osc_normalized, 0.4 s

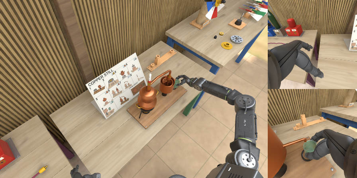R 618 -535 78, 51 44 -74, 64 -77 -1, 38, tips 12 14 105, 20 64 105, 6 65 105, -9 36 47, -18 35 43. L 520 301 243, 27 -46 -85, -86 -51 0, 81, tips 12 10 103, 20 -88 105, 5 -89 105, -8 -34 56, -18 -33 50. Base. Camera 270 233 1099, 42 -39 -82, -68 -73 0

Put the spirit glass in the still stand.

[0.023, 0.014, -0.006, 0.000, 0.000, 0.000, 0.43, 0.000, 0.000, 0.000, 0.000, 0.000, 0.000, 0.000, 0.000, 0.000, 0.000, 0.000, 0.000, 0.000, 0.000, 0.000, 0.000, 0.002, -0.001, 0.000, 0.000, 0.000, -0.99, 0.000, 0.000, 0.000, 0.000, 0.000, 0.000, 0.000, 0.000, 0.000, 0.000, 0.000, 0.000, 0.000, 0.000, 0.000, 0.000, 0.000, 0.000]
